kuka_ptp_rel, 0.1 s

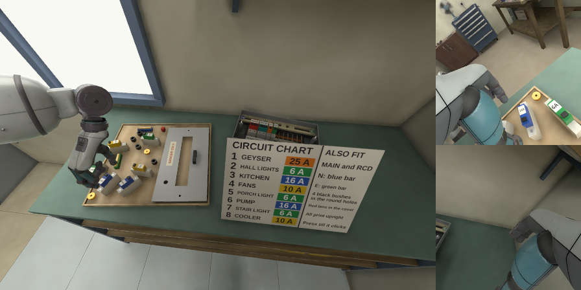R joints 81 112 -41 131 -100 74 -122, 470 -547 409, 0 0 -100, 87 -49 0, 119, tips 21 -14 152, 30 130 154, 6 130 155. L joints 118 71 -112 117 104 -103 -146, 456 409 115, 1 -2 -100, 98 -21 1, 46, tips 21 -12 153, 22 -104 154, 8 -54 93. Torso joints 469. Base. Head 3 52. Camera 197 4 623, 62 3 -78, 5 -100 0

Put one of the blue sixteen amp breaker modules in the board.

L: PTP_REL {A1 -0.21, A2 0.22, A3 -0.14, A4 -0.03, A5 -1.09, A6 -0.42, A7 -1.51}
L: GRIP(45.7)
